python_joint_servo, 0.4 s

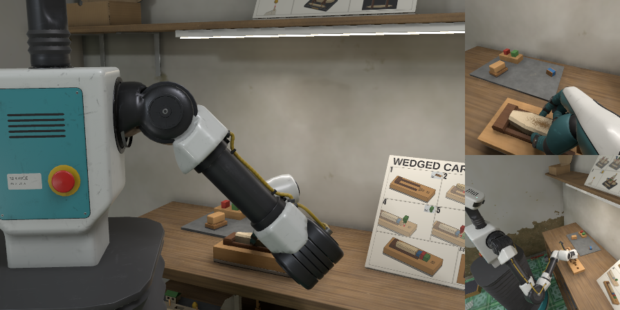R joints -11 44 114 30 -50 63, 454 -362 871, 26 45 -86, 85 -52 -1, 17, tips 15 24 124, 15 67 125, 6 45 63, -10 42 56, -22 41 51. Torso joints 363. Base. Camera -887 -271 1374, 98 -2 -21, -2 -100 -2
arm.servo_j([-0.195, 0.766, 1.992, 0.527, -0.872, 1.093])
arm.gripper.move(0.017)
arm.move_thumb(0.015, 0.024, 0.124)
arm.move_index(0.015, 0.067, 0.125)
arm.move_middle(0.006, 0.045, 0.063)
arm.move_ring(-0.010, 0.042, 0.056)
arm.move_little(-0.022, 0.041, 0.051)
torso.move(0.363)
base.move(0.000, 0.000, 0.000)

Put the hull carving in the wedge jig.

arm.gripper.move(0.022)
arm.move_thumb(0.015, 0.021, 0.124)
arm.move_index(0.015, 0.071, 0.125)
arm.move_little(-0.021, 0.040, 0.052)
